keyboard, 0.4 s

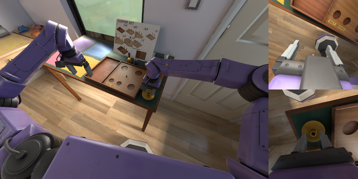R 99 494 340, 0 100 0, -91 0 42, 45. L -304 370 386, 0 100 0, 98 0 -19, 94. Base. Head 11 54. Camera 554, 0 81 59, 100 0 0

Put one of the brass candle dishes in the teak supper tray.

R> f10 x9
